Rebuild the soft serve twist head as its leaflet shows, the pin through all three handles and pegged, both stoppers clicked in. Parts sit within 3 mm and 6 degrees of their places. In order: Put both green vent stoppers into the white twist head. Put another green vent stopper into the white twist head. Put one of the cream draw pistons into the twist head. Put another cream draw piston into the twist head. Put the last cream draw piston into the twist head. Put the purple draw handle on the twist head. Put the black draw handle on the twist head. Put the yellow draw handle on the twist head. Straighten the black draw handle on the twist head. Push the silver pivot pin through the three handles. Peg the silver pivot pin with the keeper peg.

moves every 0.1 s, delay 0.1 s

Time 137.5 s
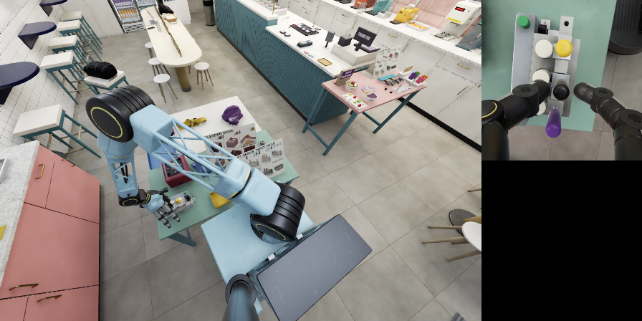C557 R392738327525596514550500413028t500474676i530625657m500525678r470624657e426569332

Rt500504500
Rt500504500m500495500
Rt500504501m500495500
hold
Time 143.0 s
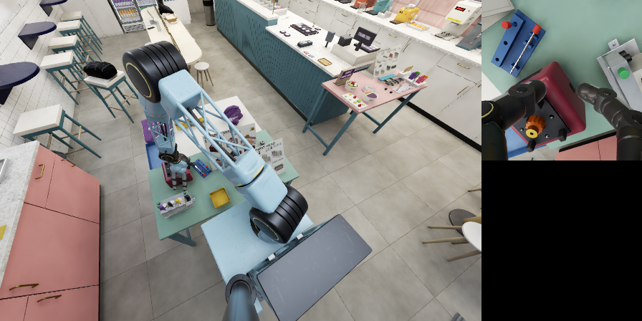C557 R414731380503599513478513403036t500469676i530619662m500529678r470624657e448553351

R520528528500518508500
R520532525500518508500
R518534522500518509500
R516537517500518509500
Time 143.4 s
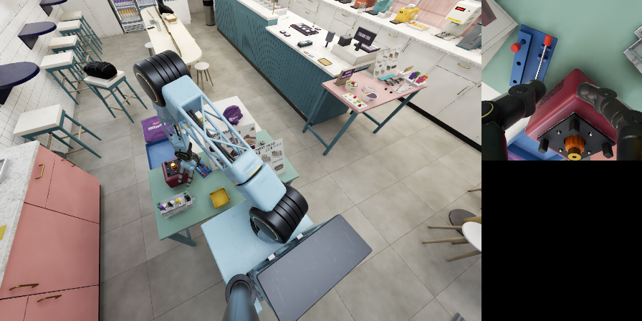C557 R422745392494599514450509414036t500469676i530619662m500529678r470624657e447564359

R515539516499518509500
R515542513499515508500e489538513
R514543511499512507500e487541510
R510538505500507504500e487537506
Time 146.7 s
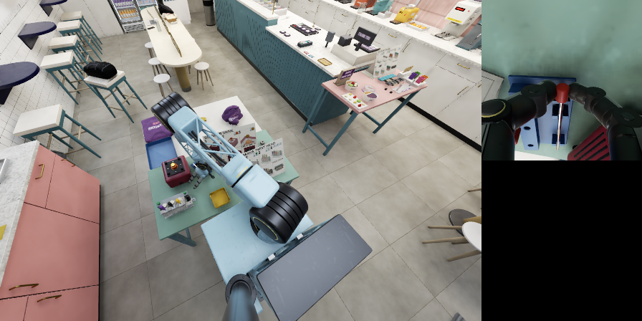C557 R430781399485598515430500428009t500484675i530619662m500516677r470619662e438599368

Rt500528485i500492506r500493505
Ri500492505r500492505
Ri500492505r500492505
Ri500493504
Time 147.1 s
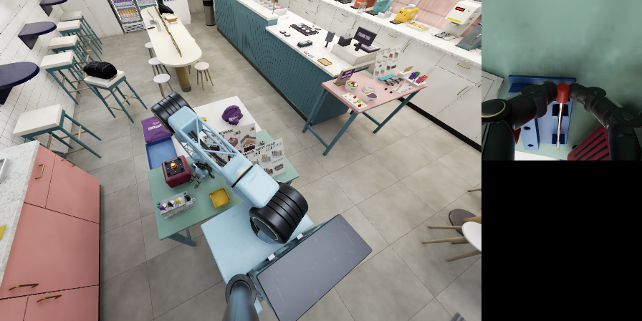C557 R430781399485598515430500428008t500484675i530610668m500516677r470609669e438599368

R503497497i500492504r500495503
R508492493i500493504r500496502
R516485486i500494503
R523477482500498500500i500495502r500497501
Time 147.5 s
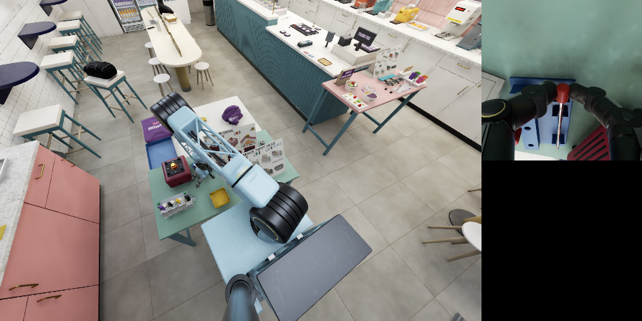C557 R432780398485598514430500428008t500484675i530601674m500516677r470602674e438598367

R529472478500494500500r500497501
R532468476499488499500i500497501r500497501
R533467474499483498500r500496501
R531466475499481498500
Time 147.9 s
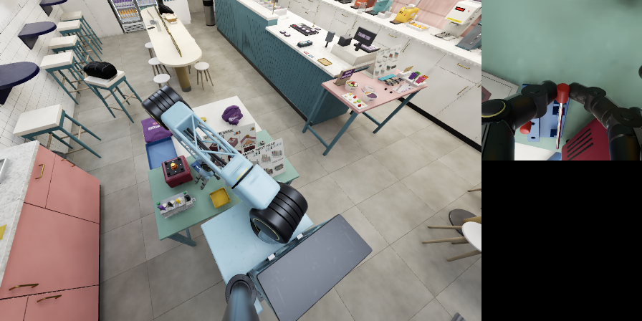C557 R442769389484598513437500423008t500484675i530595676m500516677r470597675e437588362

R529466475499480498500
R527465475499480498500e503470485
R525464474499480499500e503469483
R523463473499481499500e505468483
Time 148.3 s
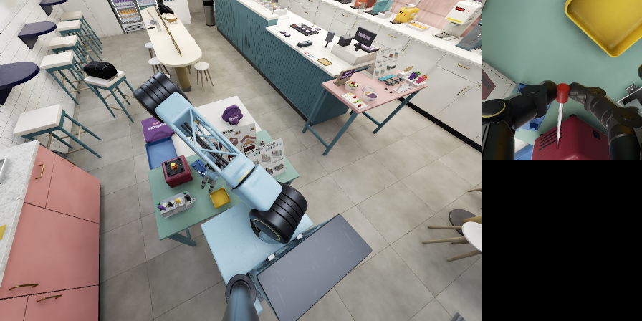C557 R454755379484598508460501408008t500484675i530595676m500516677r470594676e438575357

R520462473499481500500e509465484
R517461472499480500500e510463481
R510461470500480500500e511461478
R501462468500480500500e511460473
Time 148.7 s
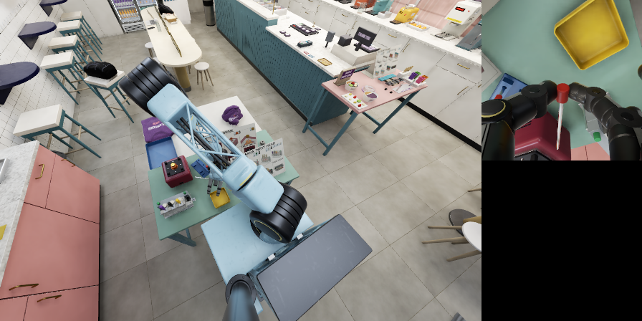C557 R463737366482598502490500401008t500484675i530595676m500516677r470594676e441558346

R488476471499480500500e504473475
R475499477499480501500
R469523486499480501500
R473539493499481501500
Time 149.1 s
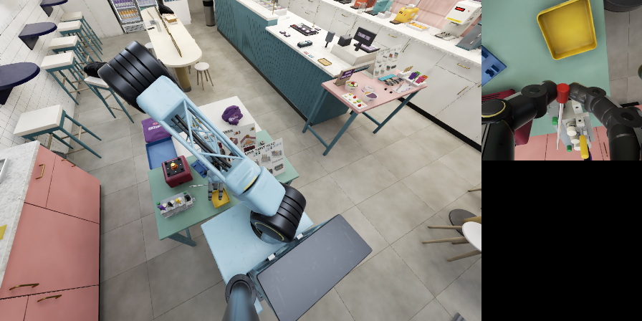C557 R458730356482598497514500401008t500484675i530595676m500516677r470594676e440552339

R482546499500483502500
R489548501500486502500e471555505
R493543502500491502500e476550504
R495534501500495501500
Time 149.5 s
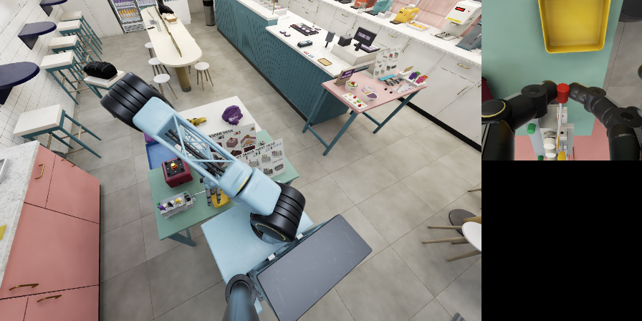C557 R450747354482598492538500407008t500484675i530595676m500516677r470594676e429570340

R499522501
Rm500455472
R501502500
hold
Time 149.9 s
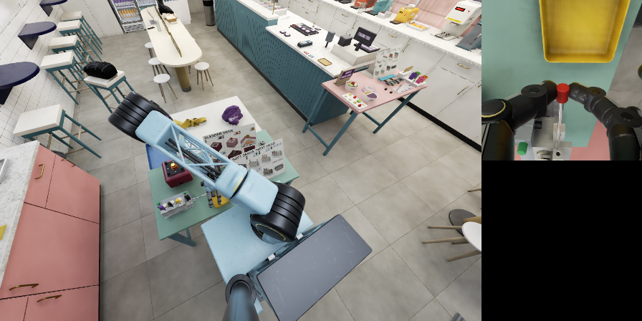C557 R449758355481598491542500409008t500484675i530595676m500516677r470594676e425582341

hold
hold
R498499500500499501500
R496498499499499502500
R495498498
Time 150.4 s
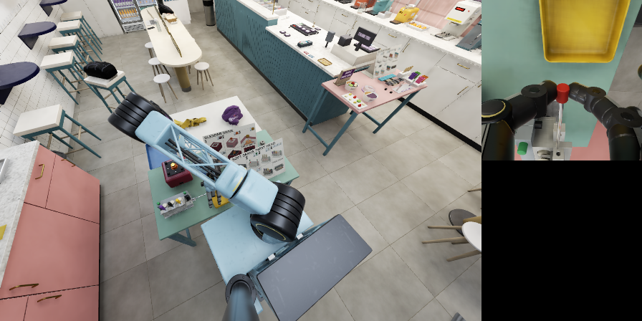C557 R449757355481598491542500409008t500484675i530595676m500516677r470594676e425582341

R495499497
R494500497
R494500497
R495500498
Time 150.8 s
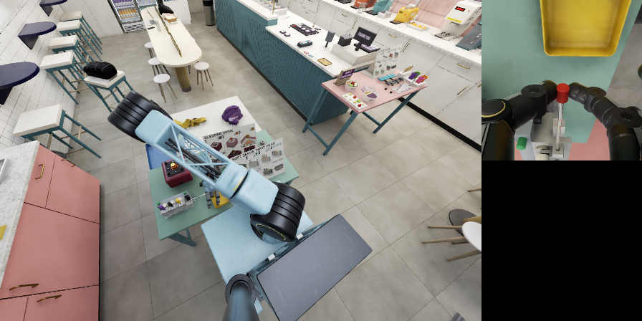C557 R446757354480597490543500410008t500484675i530595676m500516677r470594676e425581341

R495500498
R495500498
R494499497
R494499497
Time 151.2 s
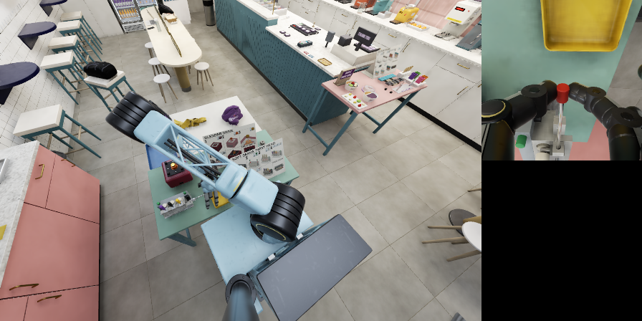C557 R444757353480597490543500410008t500484675i530595676m500516677r470594676e424580340

R495500497
R497500498
hold
hold
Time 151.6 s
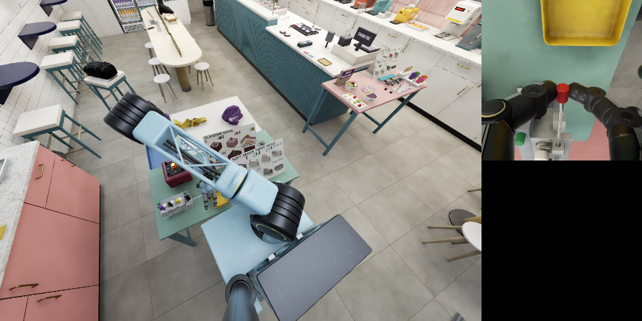C557 R442757352480597490543500410008t500484675i530595676m500516677r470594676e424580339

hold
R496500498
R491500496
R487500494
R486499494e496498489
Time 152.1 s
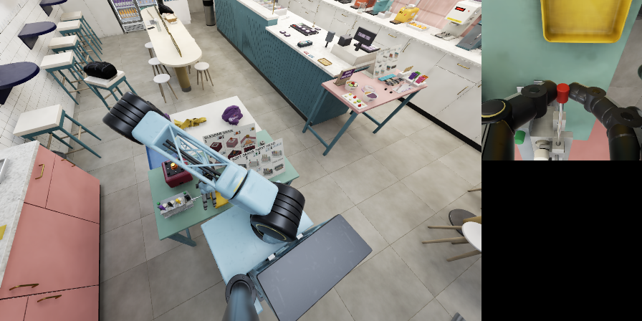C557 R440757351480597490543500410008t500484675i530595676m500516677r470594676e424579337

R486499493e496497489
R485499493
R485500493
R485500493
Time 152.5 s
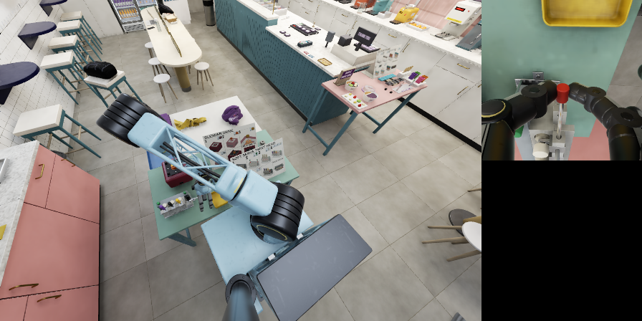C557 R434757348480597490543500410008t500484675i530595676m500516677r470594676e422578334

R485500493
R485499493
R486499493
R486499493t500527486
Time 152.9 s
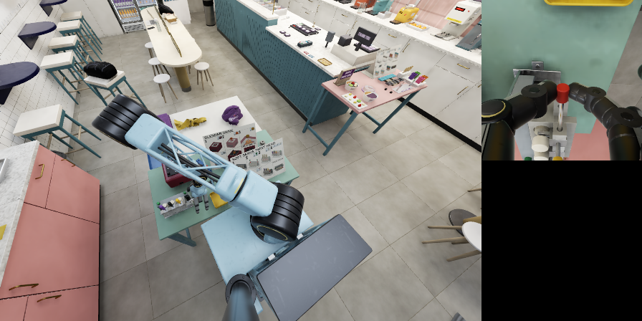C557 R428757345480597490543500410008t500484675i530595676m500516677r470594676e422577332

R486500494
R485500493
R485499493e497498492
R485499493
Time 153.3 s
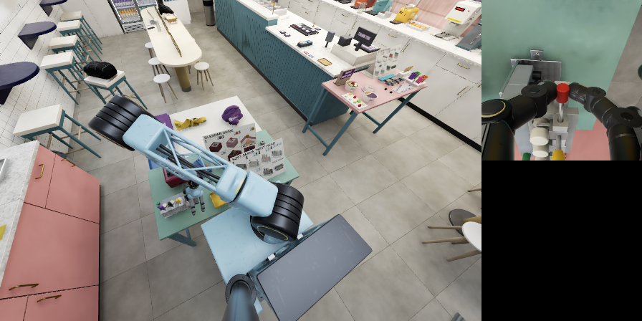C557 R423757343480597490543500410008t500484675i530595676m500516677r470594676e421576330

R485499493
R485499493
R487499494
R489498495
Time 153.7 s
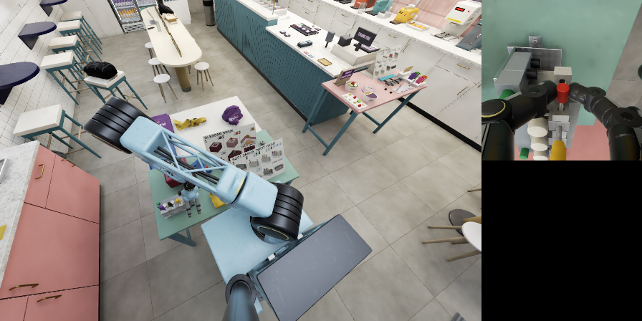C557 R417757340480597490543500410008t500484675i530595676m500516677r470594676e420576327

R491498496
R494498497
R496498499
hold
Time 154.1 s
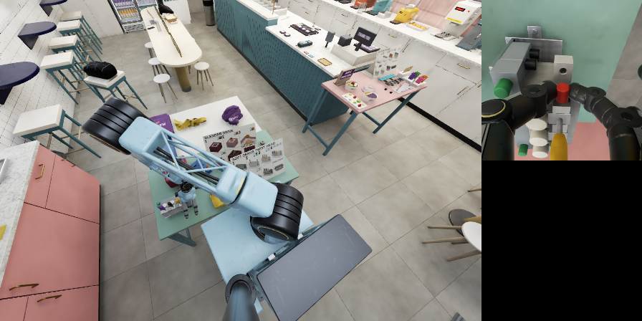C557 R413757338480597490543500410008t500484675i530595676m500516677r470594676e420575326

hold
R500498500
hold
R500499500
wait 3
Rt500517493m500471485
Rt500503499m500494498
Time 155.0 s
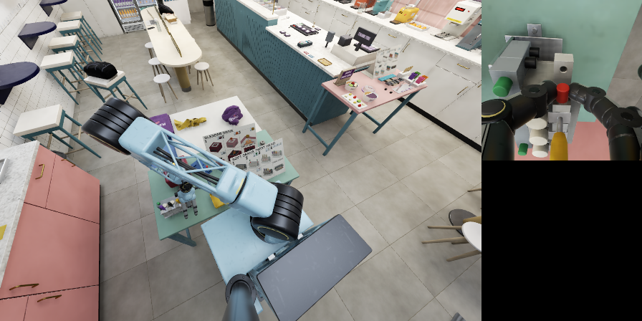C557 R413757338480597490543500410009t500484675i530595676m500516677r470594676e420576326

Rt500499500m500500501
Rm500501500
Rt500500499
R500498500500499500500t500500499m500500499
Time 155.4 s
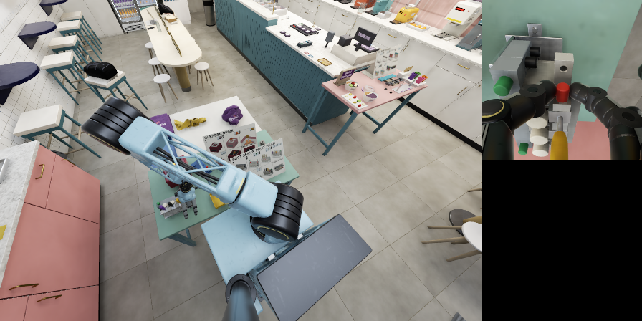C557 R412757338479597490543500410013t500482675i530595676m500518678r470594676e420575326

R500487501t500496499i500502499m500503499r500502499
R501476504t500490500i500514493m500508499r500513493
R506472518502498499500t500487501i500520489m500510500r500520489
R511477533504494499500t500491501i500520488r500518490
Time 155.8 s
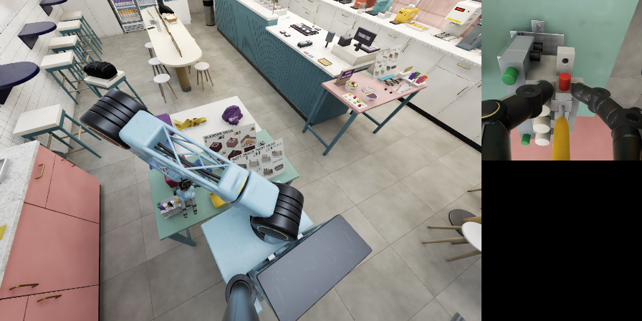C557 R413751339479597490544500410023t500476675i530602673m500523677r470601672e423570327

R512485541507489498500i500515489m500504501r500517489
R511493539509485497500i500511491r500511492
R510497536511483496500r500508494
R510500536511483496500r500503497e489507484
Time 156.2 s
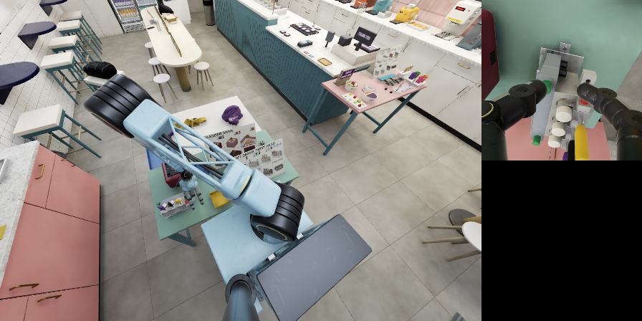C557 R417746355483599497558507419035t500470675i530621660m500529678r470622659e428564331

R511501537511483496500i500502498r500502498
R511502538510484495500
R511503537510484494500
R510504537510483494500
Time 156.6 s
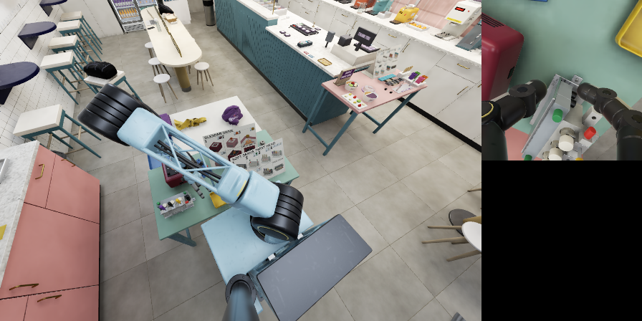C557 R422746370489599508576513437036t500470675i530624657m500529678r470624658e425567327

R509505536510483494500
R510506536510483494500e480527479
R510507536510484493500
R510508536510484492500
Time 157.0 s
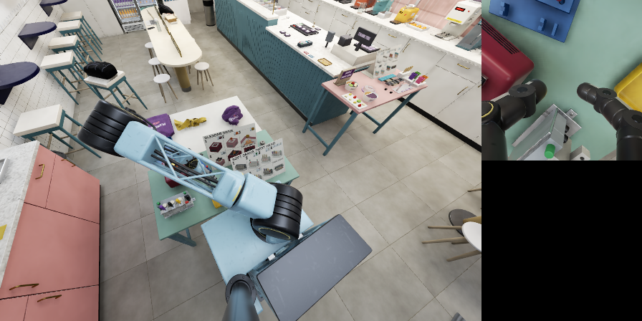C557 R426748385495598518590513459036t500470675i530624657m500529678r470624657e419575323

R510509536510484492500
R511511536509484492500
R510513537508485492500
R510515537507487493500
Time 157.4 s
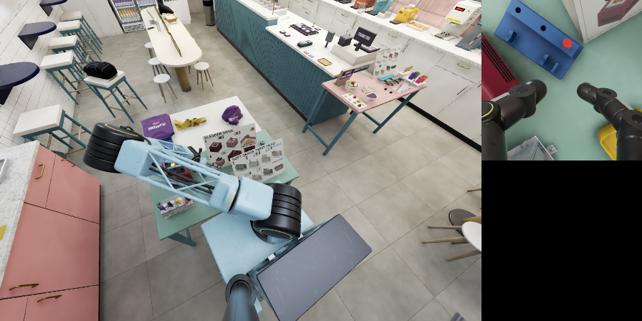C557 R431752400500596529598505482036t500470675i530624657m500529678r470624657e413587318

R508516532505491495500
R507515523
R504509513
hold
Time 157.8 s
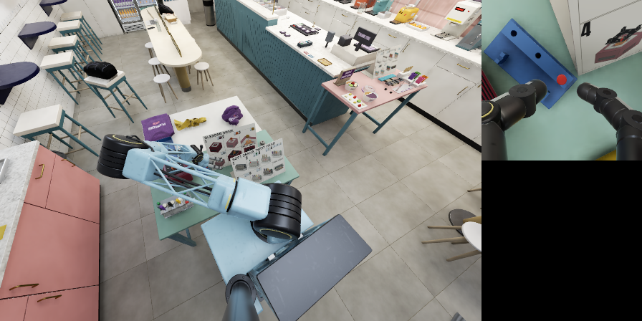C557 R434758412503594534600500492036t500470675i530624657m500529678r470624657e411600320

hold
hold
hold
R501510501t500501501m500498500e497514497
